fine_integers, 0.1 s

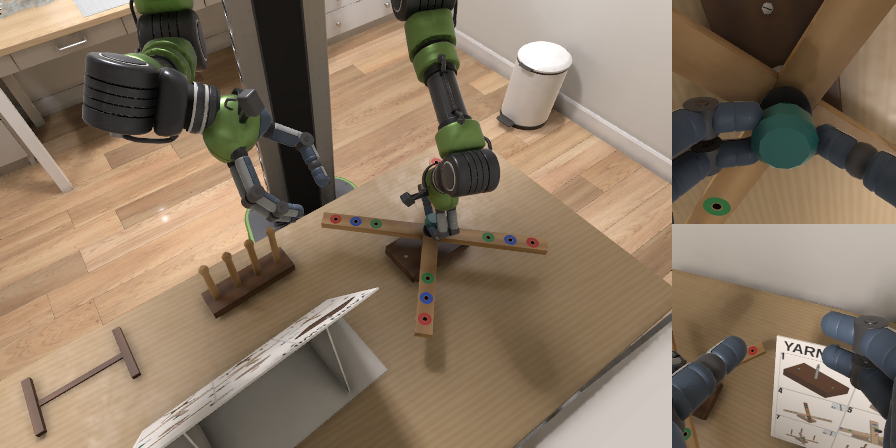R 662 -139 442, 64 51 -57, 62 -79 0, 47, tips 0 -33 146, 12 31 146, -12 32 147. L 546 149 97, 1 -1 -100, -100 5 -1, 26, tips 0 24 129, 12 -20 130, -12 -19 129. Base. Camera 1039 -211 874, -58 17 -80, 33 94 -4
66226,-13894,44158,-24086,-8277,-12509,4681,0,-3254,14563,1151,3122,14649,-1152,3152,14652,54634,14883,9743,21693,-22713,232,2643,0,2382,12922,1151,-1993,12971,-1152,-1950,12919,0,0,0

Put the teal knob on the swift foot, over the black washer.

66267,-13900,44138,-24083,-8272,-12493,4698,0,-3247,14568,1151,3091,14642,-1152,3162,14645,54723,14746,9649,13613,-28306,33,1180,0,1472,12614,1151,-1507,12777,-1151,-1477,12733,12,-18,-2
